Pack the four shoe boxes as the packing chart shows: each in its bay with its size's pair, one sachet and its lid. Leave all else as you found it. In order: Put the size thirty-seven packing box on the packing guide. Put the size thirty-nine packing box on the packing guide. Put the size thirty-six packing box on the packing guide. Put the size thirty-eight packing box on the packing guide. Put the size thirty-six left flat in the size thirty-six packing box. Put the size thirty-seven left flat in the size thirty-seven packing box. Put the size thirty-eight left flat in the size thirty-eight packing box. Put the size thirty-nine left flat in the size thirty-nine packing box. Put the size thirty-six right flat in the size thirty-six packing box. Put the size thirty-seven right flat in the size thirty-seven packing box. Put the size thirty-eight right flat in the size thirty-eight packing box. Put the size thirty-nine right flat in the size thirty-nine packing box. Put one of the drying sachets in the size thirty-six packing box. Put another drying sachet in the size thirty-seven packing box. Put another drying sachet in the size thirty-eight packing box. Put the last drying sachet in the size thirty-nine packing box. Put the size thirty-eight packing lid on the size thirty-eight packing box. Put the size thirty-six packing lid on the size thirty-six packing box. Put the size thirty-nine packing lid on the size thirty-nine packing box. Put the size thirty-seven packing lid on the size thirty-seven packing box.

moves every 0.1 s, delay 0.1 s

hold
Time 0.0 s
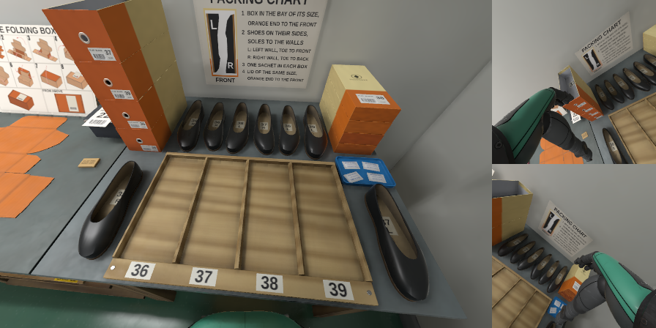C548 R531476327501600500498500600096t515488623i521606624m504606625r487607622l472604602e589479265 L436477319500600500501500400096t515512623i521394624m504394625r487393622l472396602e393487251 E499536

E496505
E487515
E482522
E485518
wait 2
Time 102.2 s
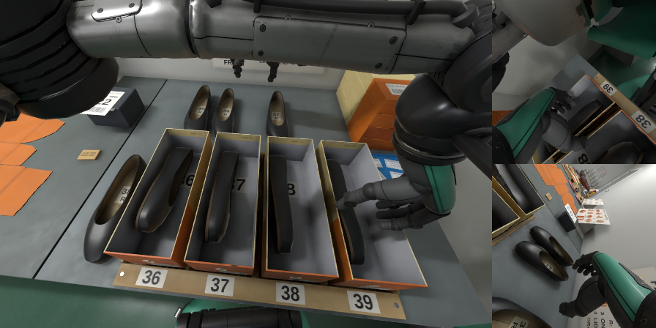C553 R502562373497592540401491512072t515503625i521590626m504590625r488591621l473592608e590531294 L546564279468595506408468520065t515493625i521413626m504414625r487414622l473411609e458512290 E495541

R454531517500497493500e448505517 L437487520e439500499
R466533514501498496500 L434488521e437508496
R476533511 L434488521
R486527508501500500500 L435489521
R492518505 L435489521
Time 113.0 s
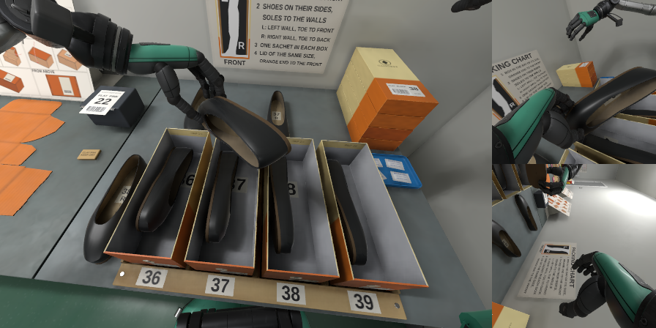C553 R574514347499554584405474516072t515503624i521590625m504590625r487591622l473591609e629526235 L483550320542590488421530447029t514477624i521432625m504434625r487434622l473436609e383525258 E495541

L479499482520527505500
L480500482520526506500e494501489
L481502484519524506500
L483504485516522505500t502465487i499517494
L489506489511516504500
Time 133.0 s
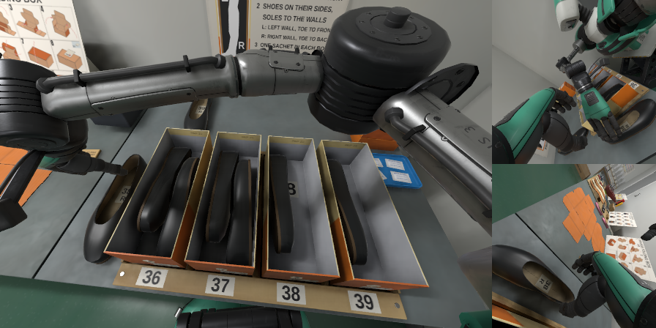C553 R428576302510594533401507511072t515503624i522590626m504590625r488591621l472593608e531522298 L411534306538591517408536516063t515492625i521414626m505415625r488414622l473412609e373527228 E495541

R501511501500500500500e501516501
hold
R500499500
hold
R500500500
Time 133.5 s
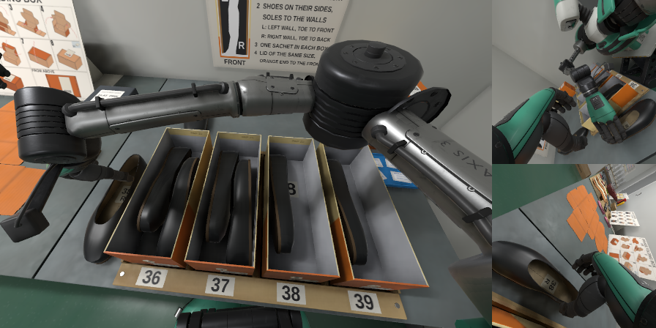C553 R428581302510594533401507511072t515503624i522590626m504590625r488591621l472593608e531528299 L410534306538591517408536516063t515492625i521414626m505415625r488414622l473412609e373527228 E495541

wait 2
R501500500 L500500500
hold
R500500500
hold
R500500500
R500502500t500505500i499495500m500495500r500494500l500496501 L501500500
R501506499e501508500
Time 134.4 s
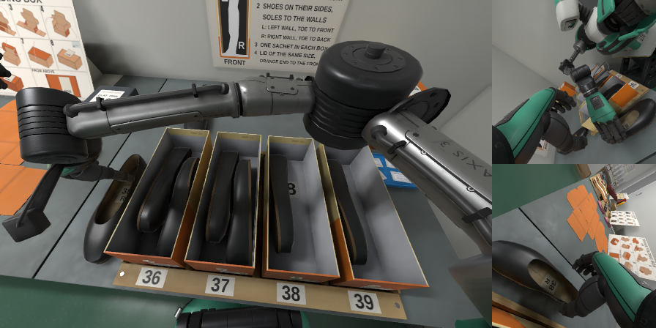C553 R428581302510594533401507511072t515503624i522590626m504590625r488591621l472593608e531529299 L410534306538591517408536516063t515492625i521414626m505415625r488414622l473412609e373527228 E495541

R501513499t500505500m500495500r500494500l500495501e501517500
R501520498500499500500t500505500i500496500m500495500r500495500l500494500e501520499
R501524498t500504500i500495500m500495500r500495500e500521498
R501523498t500504500m500495500r500495500l500496500e502523498
R501519499t500499500i500495500m500495500r500495500l500495500e502521498
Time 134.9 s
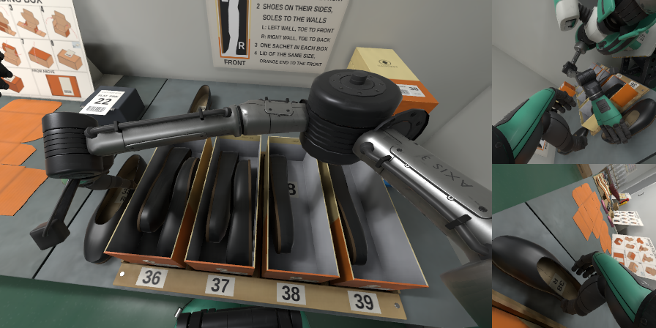C553 R428589302510594533401507510058t515510624i521583626m504582626r488583621l472584609e532537298 L411534306538591517408536516063t515492625i521414626m505415625r488414622l473412609e373527228 E495541

R500512499i500495500m500495500r500495500l500495500
R500505500t500499500i500495500m500495500r500495500l500495500
R500502499499500500500i501500500m500495500r500495500l500495500
Rt501514499i500494499m500497499
Rt502528496i500488498m500495498
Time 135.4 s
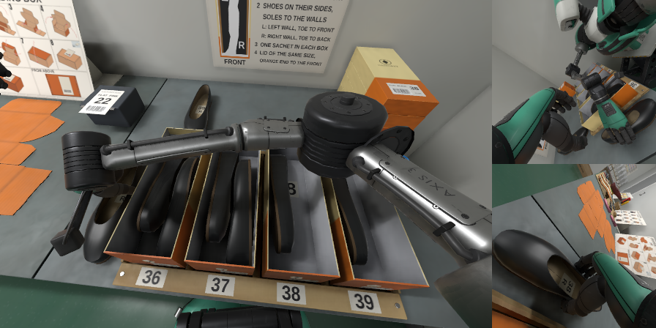C553 R428595302510594533401506510054t515508624i520578626m504576626r488575621l472577609e532542298 L411534306538591517408536516063t515492625i521414626m505415625r488414622l473412609e373527228 E495541

Rt503539491i500481496m500492497r500496499
R501501499r500495499
Rt503538491i500480496m500488497l500498500
Rt503537491i500479496
hold
hold
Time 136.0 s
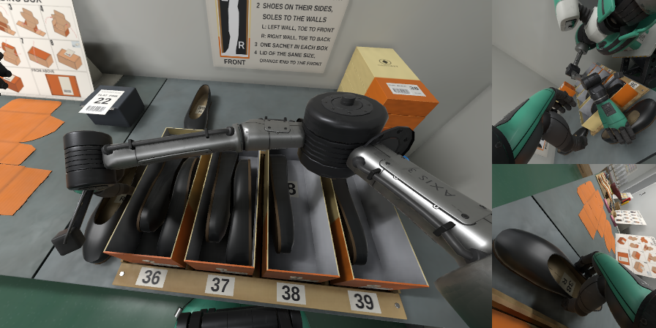C553 R429595301509594533401506510049t515512624i521577625m504576625r487575621l472573609e532543298 L411534306538591517408536516063t515492625i521414626m505415625r488414622l473412609e373527228 E495541

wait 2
R500497500
R500492500
R500480500
R500466499e500479503
R501453500e501471503
R503444501501500500500e502464503
